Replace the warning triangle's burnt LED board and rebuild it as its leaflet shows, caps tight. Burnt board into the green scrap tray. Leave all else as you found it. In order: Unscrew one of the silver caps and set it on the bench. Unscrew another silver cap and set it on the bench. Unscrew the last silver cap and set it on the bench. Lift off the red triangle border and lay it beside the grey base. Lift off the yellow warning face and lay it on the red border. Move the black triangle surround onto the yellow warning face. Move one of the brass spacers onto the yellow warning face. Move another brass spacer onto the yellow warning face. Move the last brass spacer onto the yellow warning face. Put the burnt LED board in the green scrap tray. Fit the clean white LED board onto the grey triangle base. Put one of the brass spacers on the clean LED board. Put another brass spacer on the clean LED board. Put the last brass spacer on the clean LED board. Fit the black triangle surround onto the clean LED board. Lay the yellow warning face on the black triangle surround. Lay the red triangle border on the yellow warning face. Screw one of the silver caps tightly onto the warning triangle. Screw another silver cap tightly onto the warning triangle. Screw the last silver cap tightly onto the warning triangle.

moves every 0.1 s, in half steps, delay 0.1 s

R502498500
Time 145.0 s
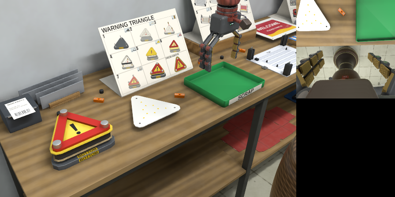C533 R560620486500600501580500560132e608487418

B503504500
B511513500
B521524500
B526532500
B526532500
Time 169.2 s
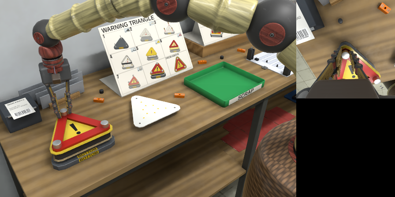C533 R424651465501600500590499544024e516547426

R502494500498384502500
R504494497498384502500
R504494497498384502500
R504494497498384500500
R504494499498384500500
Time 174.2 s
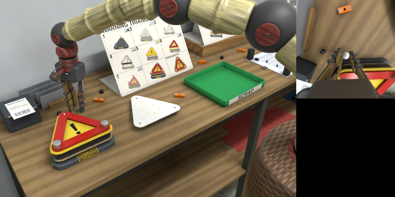C533 R432664481501600500592499461024e518555436

R506530497500500502514
R504510497
R504504499
hold
hold
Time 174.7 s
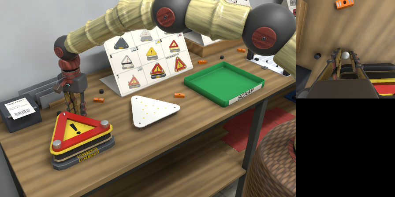C533 R432670481500600500592499461031e517558436

hold
hold
hold
hold
R504480499
R504458499
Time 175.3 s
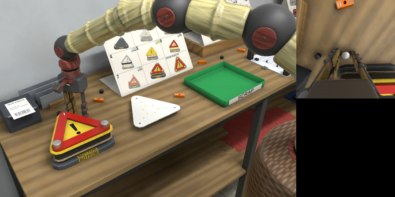C533 R432670481501600500592499461038e517557436

R502424500
R504402497
R503392491500504500500
R503404483500508500500
R501436469500518500500
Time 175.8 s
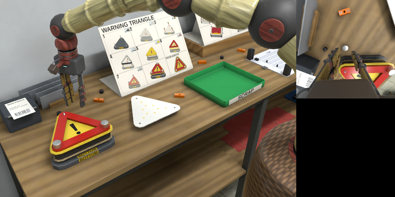C533 R432650480500600500591500460038e520546434

R500470453500528498500
R500490439500536498500
R499494433500538500500
R500492431500538500500
R500492431500538500500
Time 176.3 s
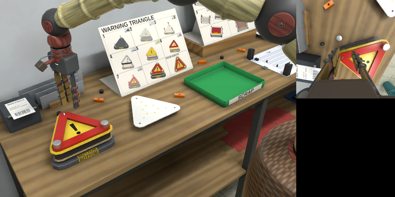C533 R431644464500600500574500433038e522536425

R501494433500540500500
R501496433500540500500
R499494433500540500500
R501494433498538500500
R501494433498538500500
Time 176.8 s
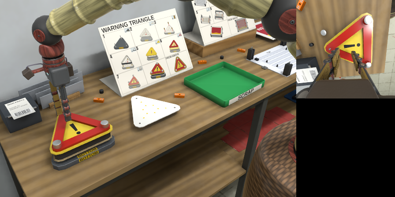C533 R430643447500600500546500411038e522531416

R499494433500538500500
R498494431500540500500
R501494433500538500500
R502496439500536500500
R499494447500532500500
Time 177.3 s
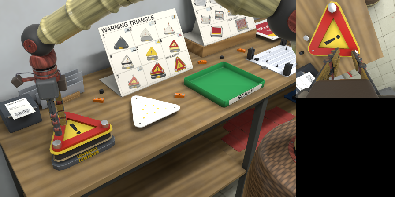C533 R429643431500600500516500401038e522529409

R502496461498522500500
R502496475498514500500
hold
hold
hold
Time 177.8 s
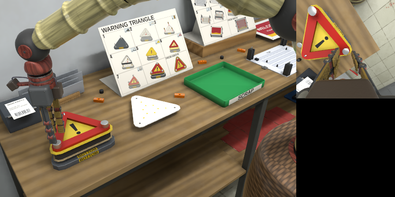C533 R428643424500600500501500400038e521528405

R504512497
R504528497
R504538497
R500532500500500502479
R502518500
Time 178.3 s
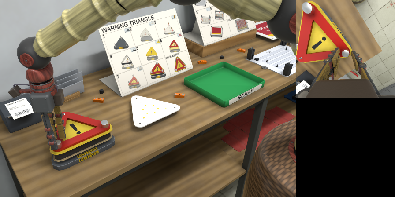C533 R428650424500600500501500400038e519531405

R504506501
hold
hold
hold
R504496499
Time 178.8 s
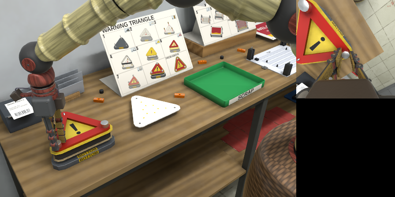C533 R428652424500600500501500400024e519532405

hold
hold
R504496499500456500504
R504496499500408500500
R502496500500386500500
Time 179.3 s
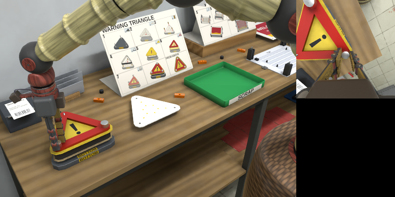C533 R428652424500600500532500405024e519532405

R502496500500384500500
R502496500500384502500
R502496500500384502500
R502496500498384502500
R502496500498384500500
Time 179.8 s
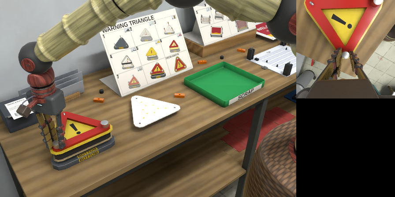C533 R428652424500600500595500470024e519532405

R502496500500384500500
R502496500500384500500
R502496500498384500500
R502496500498384500500
R502496500498384500500
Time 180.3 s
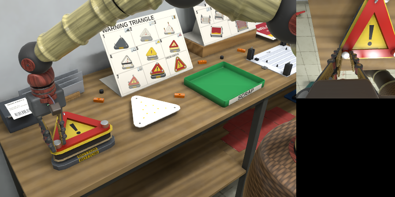C533 R428652424500600500573499568024e519532405

R502496500498386502500
R502496500498386502500
R502496500498384500500
R502496500498384500500
R502496500498384500500
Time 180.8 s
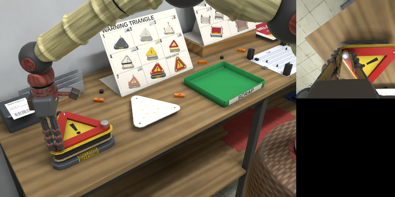C533 R428652424500600500468500595024e519532405

R502496500498384500500
R502496500498384500500
R502496500498384500500
R504496499498384500500
R504496499498384500500
